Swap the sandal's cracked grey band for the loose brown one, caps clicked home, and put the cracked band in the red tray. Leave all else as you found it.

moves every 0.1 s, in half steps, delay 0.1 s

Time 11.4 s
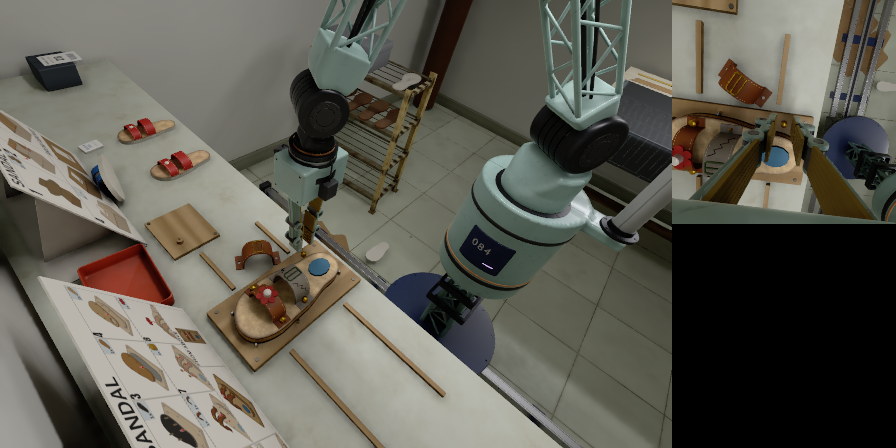C546 R501655386499600500569500572025e548465399

R514434438
R520464414
R524486404
R526500398
R524504396
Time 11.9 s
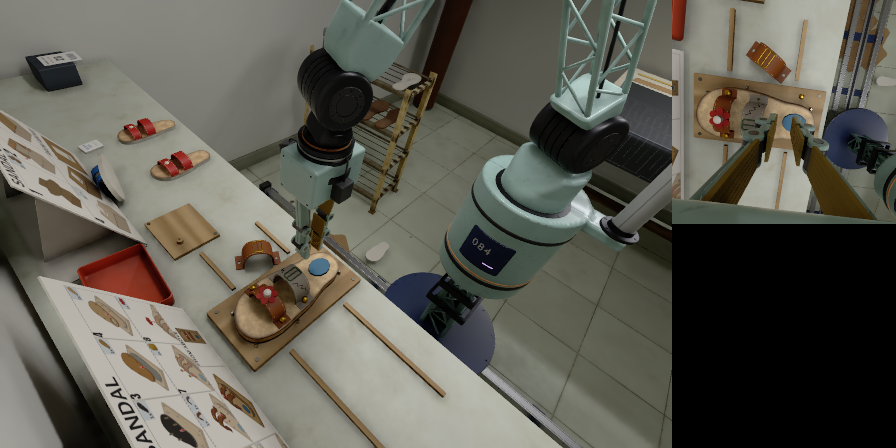C546 R506643368499600501569500572025e562457392

R518516406
R506532418
R498542444
R492538468
R494524490
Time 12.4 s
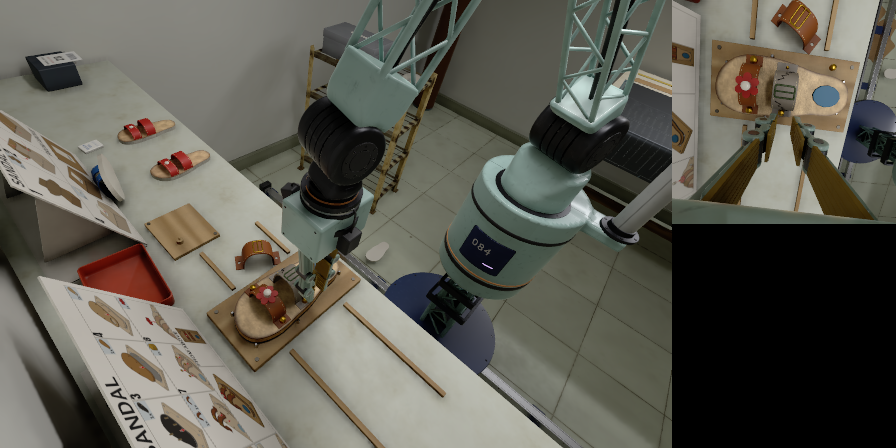C546 R509649348500600502569499572025e561462376

hold
R500500500
hold
hold
hold
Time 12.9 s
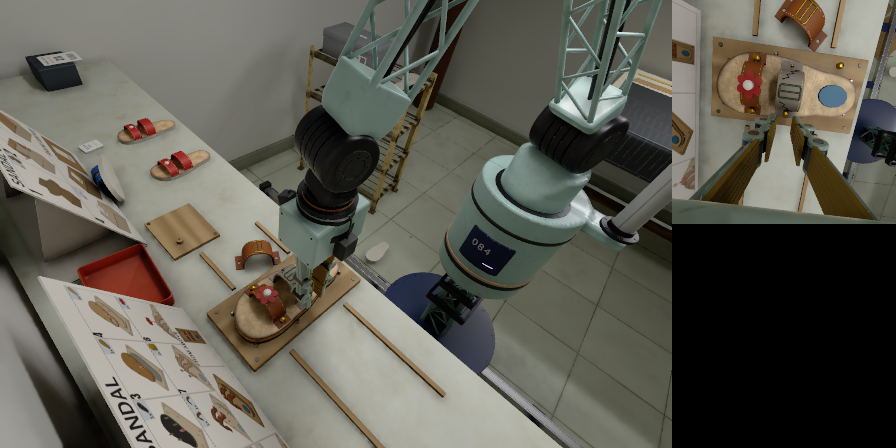C546 R508651347500600500569500572025e559464375

R500514500
R500528502
R500536502
R500532502
R502526500
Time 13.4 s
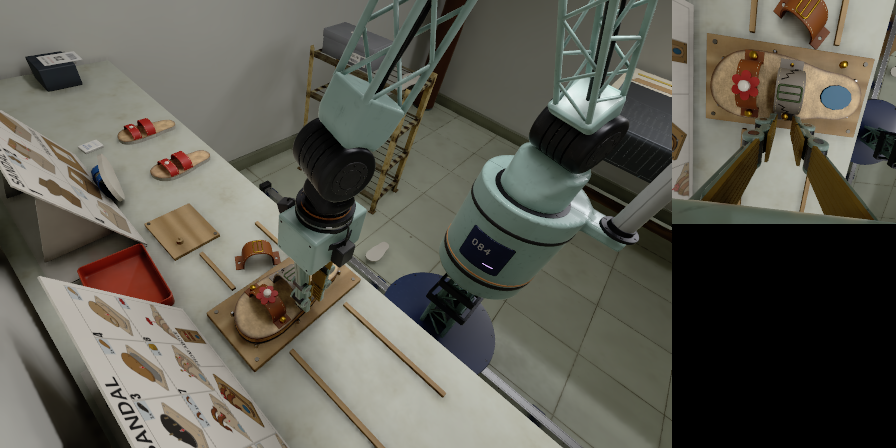C546 R508657348500600500569500572025e556467374

R500524500
R500514500
hold
R500506500498500500490
R500506500498500500490
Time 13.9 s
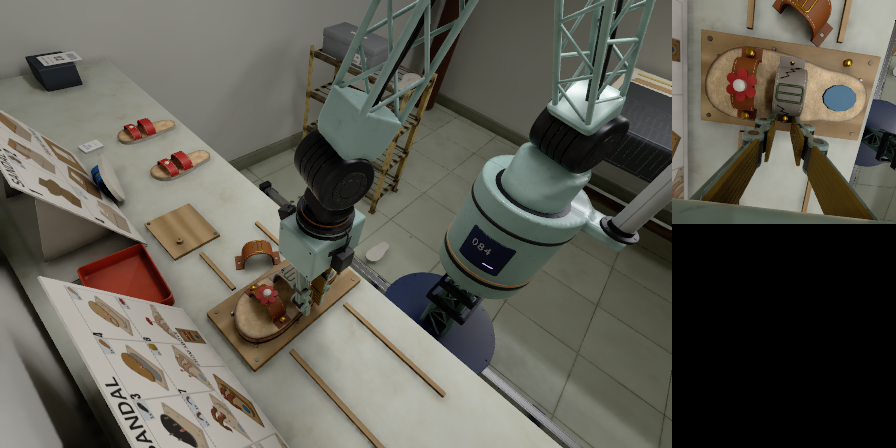C546 R508660348500600500569500572025e554469373

R500506500500500500490
R498506500500500500490
R498504498500500500484
hold
hold
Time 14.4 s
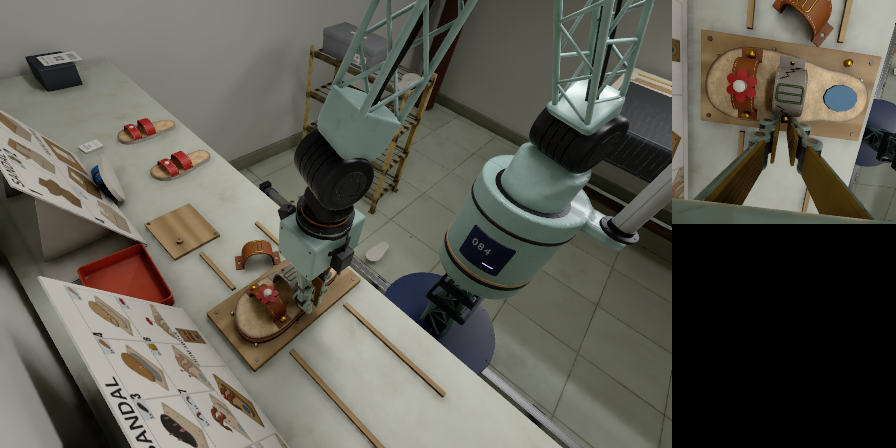C546 R508660348500600500569500572012e553469373

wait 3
R500506500
R500510500
R500510500504500502500
R502510498508500506500
R502512498510500510500
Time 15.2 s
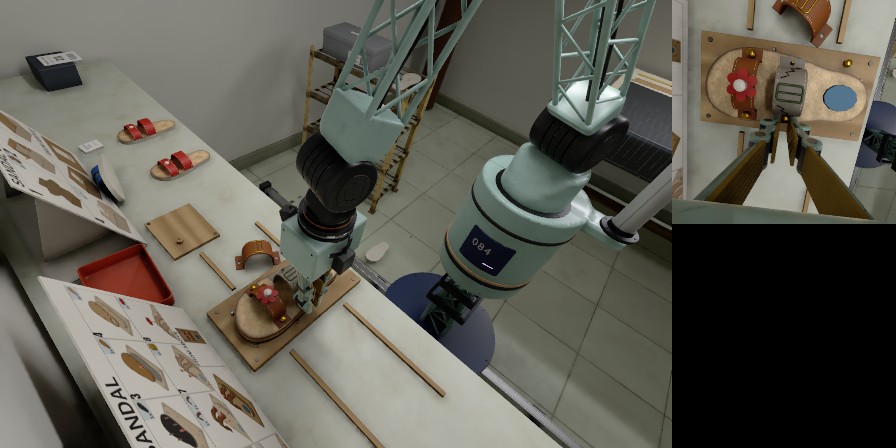C546 R508660348498600502570500572012e554469372

R502510498508498508500
R502510498508498506500
R502510498508500506500
R502510498510500510500
R502510498510500510500
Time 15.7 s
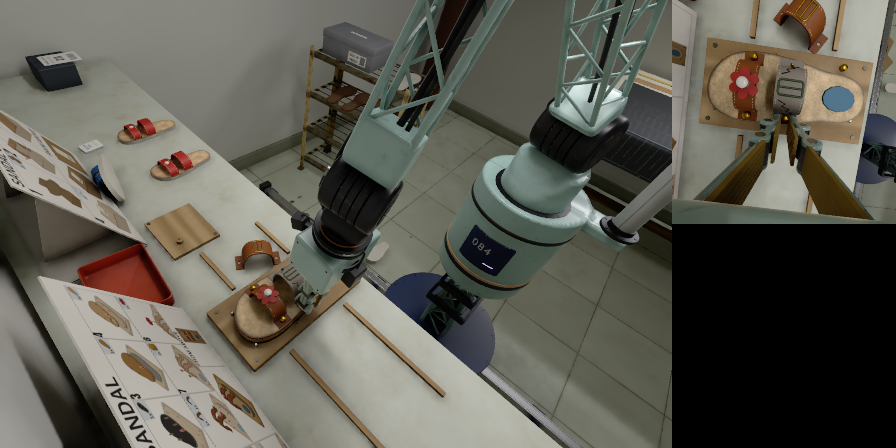C546 R508660347488599511569500572012e558469365

R502510498510500508500
R502510500508500506500
R500510500504500504500
R500508500500500498500
R500504502494500490500
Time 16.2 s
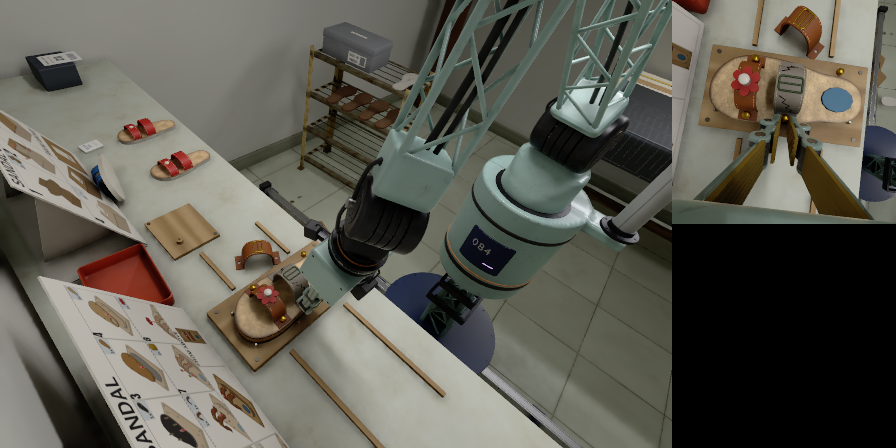C546 R509661347480596518569501572012e561470359

R498500502488500488500
R498498504486500490500
R498494502488500490500
R498492502488500488500
R498492502486500486500
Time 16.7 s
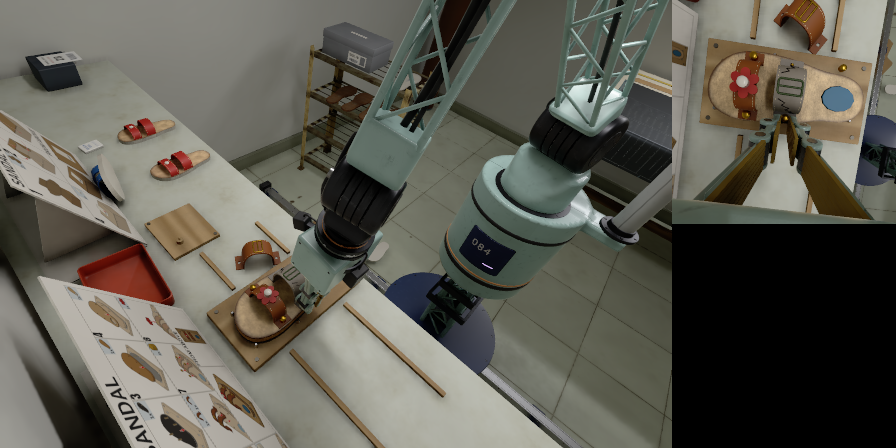C546 R508660347489599510569500572012e559469365

R498494502484500484500
R498494502486500484500
R498494500490500490500
hold
hold
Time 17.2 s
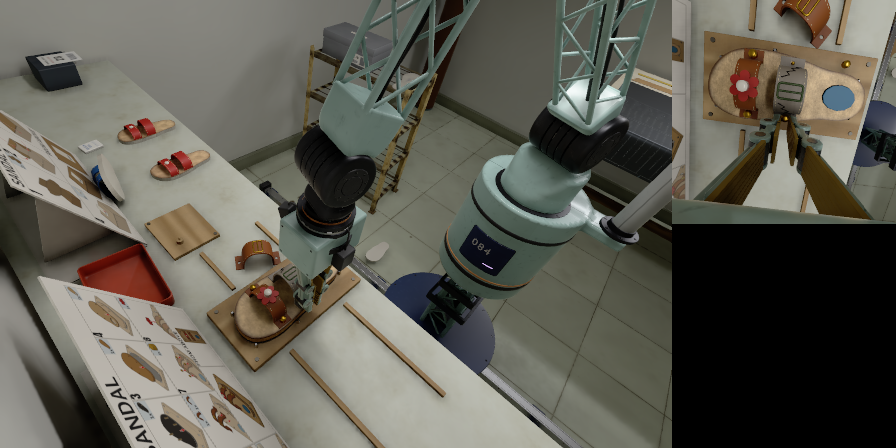C546 R508658348500600500569500572012e555468373

hold
R516490506
R532482514
R554496522
R564520526500500498500
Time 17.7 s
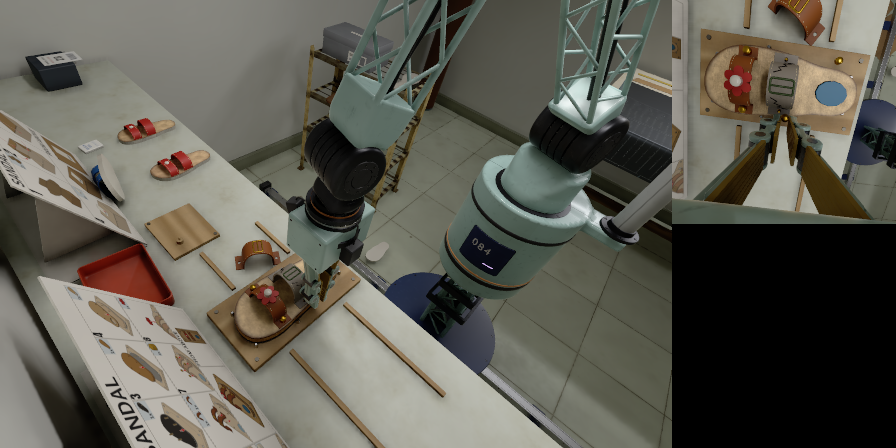C546 R512656350499600500569501572012e557466374

R550542520
R524548510
R504544502
R500530500
hold
